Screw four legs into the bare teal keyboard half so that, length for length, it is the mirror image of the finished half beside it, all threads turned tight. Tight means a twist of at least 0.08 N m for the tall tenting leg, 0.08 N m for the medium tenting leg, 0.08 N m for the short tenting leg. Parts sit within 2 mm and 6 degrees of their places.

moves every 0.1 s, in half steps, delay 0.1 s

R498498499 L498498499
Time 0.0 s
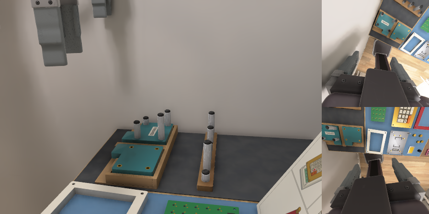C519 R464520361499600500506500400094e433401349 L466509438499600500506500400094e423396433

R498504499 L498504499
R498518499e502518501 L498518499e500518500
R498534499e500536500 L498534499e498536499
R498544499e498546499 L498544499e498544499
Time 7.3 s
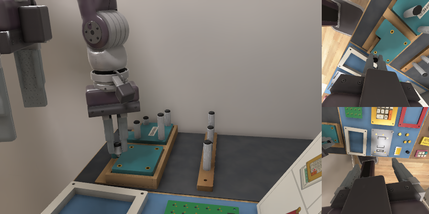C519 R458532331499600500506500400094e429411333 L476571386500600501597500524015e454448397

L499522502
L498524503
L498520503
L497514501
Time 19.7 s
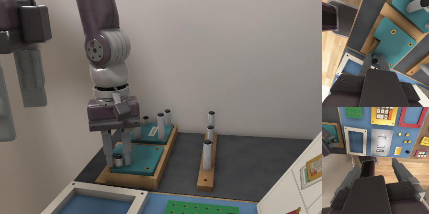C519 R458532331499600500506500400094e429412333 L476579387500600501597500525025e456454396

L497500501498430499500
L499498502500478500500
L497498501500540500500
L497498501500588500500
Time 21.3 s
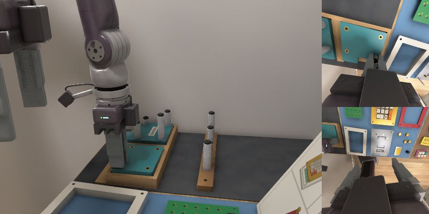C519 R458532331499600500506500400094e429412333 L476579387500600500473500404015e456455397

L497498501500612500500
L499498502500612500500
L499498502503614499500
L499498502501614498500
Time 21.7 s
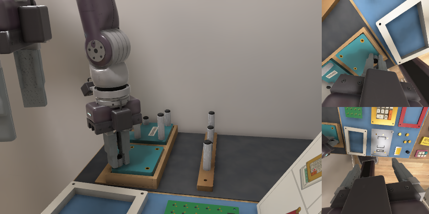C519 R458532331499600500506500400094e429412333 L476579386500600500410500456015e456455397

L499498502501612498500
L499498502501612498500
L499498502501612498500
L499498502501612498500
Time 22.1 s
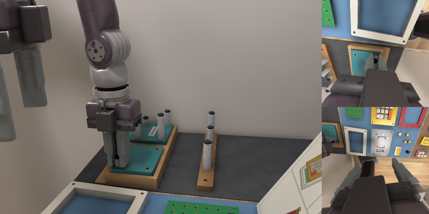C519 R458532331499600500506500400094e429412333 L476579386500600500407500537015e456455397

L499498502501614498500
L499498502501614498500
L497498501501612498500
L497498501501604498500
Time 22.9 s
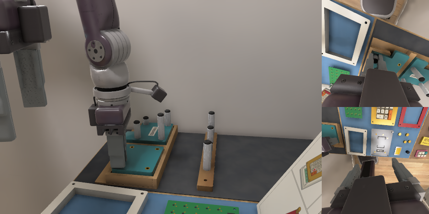C519 R458532331499600500506500400094e429412333 L476579386500600500504500600015e456455397

L497498501500498500510
L497498501500488500500
L497498501500450500500
L499498502500412500500
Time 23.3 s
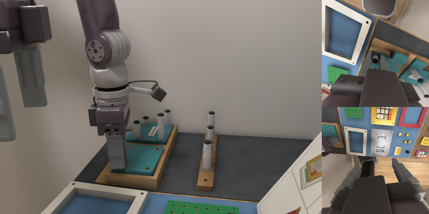C519 R458532331499600500506500400094e429412333 L476579386500600500496500600025e456455396

L499498502498392499500
L496500503498388499500
L496500503500388500500
L497498501500388500500
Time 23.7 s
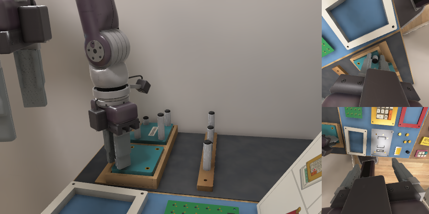C519 R458532331499600500506500400094e429412333 L476579387500600500427500568025e456455397

L500498500500388500500
L499498502498388499500
L497498501497388501500
L497498501497388501500
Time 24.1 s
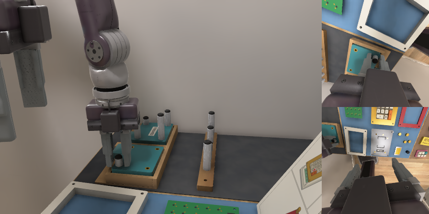C519 R458532331499600500506500400094e429412333 L476579387500600500400500492025e456455397

L499498502500388500500
L499498502500388500500
L497498501500388500500
L497498501498388499500
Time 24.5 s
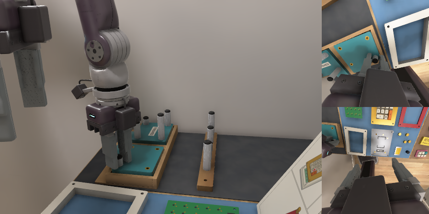C519 R458532331499600500506500400094e429412333 L476579387500600500439500421025e456455397

L497498501498390499500
L499500502497390501500
L499500502497388501500
L497498501500388500500
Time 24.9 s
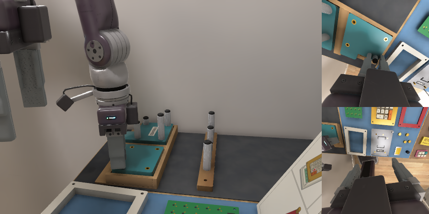C519 R458532331499600500506500400094e429412333 L476579387500600500517500401025e455455397

L497498501500388500500
L497498501498388499500
L499498502498388499500
L499498502497388501500
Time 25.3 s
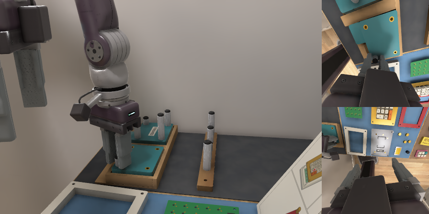C519 R458532331499600500506500400094e429412333 L476579386500600500584500446025e455455397

L497498501497388501500
L497498501500388500500
L497498501500390500500
L499500502500396500475
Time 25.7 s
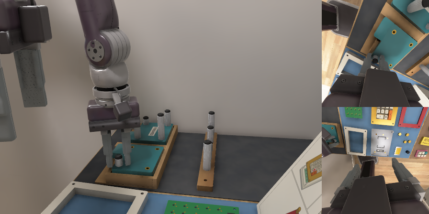C519 R458532331499600500506500400094e429412333 L476579386500600500596500526025e455455397

L499500502500432500500
L499498502500480500500
L499498502500540500500
L499498502501588498500
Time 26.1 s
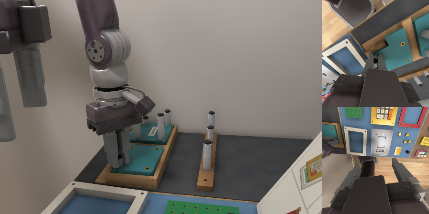C519 R458532331499600500506500400094e429412333 L476579387500600500582500558015e455455397

L499498502501608498500
L497498501500612500500
L497498501500612500500
L499498502501612498500
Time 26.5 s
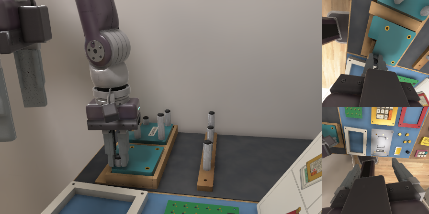C519 R458532331499600500506500400094e429412333 L476579387500600500599500483015e455455397

L499498502501614498500
L499498502501614498500
L499498502500612500500
Re498500499 L499498502503612499500e507498495
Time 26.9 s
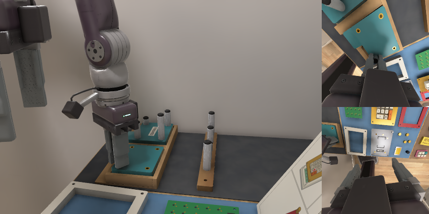C519 R458532331499600500506500400094e429412333 L476579387500600500553500415015e455455397

L499498502501612498500
L497498501500612500500
L497498501502614501500
L497498501501614498500
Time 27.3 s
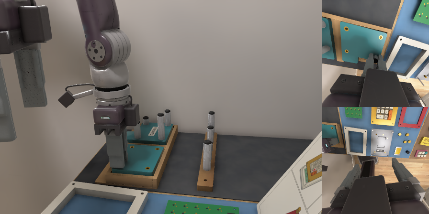C519 R458532331499600500506500400094e428412333 L476579387500600500473500404015e456455397

L497498501501612498500
L497498501503612499500
L497498501503612499500
L499498502500612500500
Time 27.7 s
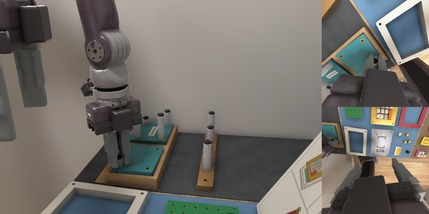C519 R458532331499600500506500400094e428412333 L476579386500600500411500455015e456455396

L499498502500614500500
L499498502501614498500
L497498501501612498500
L497498501501612498500
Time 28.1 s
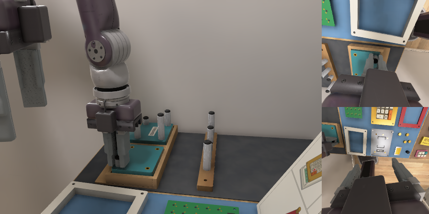C519 R458532331499600500506500400094e428412333 L476579386500600500407500537015e456455397

L499498502501612498500
L499498502501612498500
L499498502501612498500
L499498502501606498500
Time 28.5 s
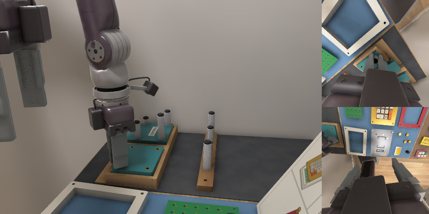C519 R458532331499600500506500400094e428412333 L476579386500600500465500594015e456455397

L499498502500566500500
L499498502500526500500
hold
hold
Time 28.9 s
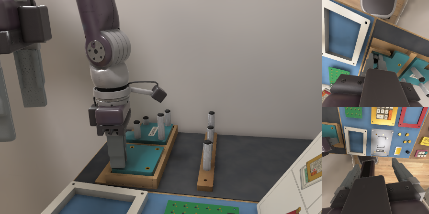C519 R458532331499600500506500400094e428412333 L476579386500600500505500600015e456455397

L497498501500496500510
L497498501500488500509
L499500502500450500500
L499500502500410500500
